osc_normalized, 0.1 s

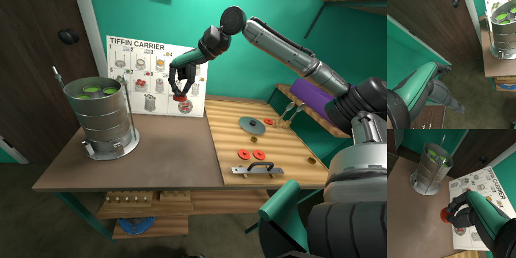R 527 -273 190, -2 1 -100, 82 58 -1, 2, tips 16 39 124, 24 56 125, 6 58 125, -10 43 56, -22 42 51. L 458 243 246, 0 0 -100, -100 0 0, 96, tips 15 12 123, 21 -106 124, 4 -106 125, -13 -107 122, -28 -104 102. Base. Head -35 29. Camera 184 -52 396, 57 -50 -65, -56 -82 14

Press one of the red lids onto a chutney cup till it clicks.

[0.073, 0.098, 0.072, 0.000, 0.000, 0.000, 1.00, 0.000, 0.000, 0.000, 0.000, 0.000, 0.000, 0.000, 0.000, 0.000, 0.000, 0.000, 0.000, 0.000, 0.000, 0.000, 0.000, 0.000, 0.000, 0.000, 0.000, 0.000, -1.00, 0.000, 0.000, 0.000, 0.000, 0.000, 0.000, 0.000, 0.000, 0.000, 0.000, 0.000, 0.000, 0.000, 0.000, 0.000, 0.000, 0.000, 0.000, 0.000, 0.000]
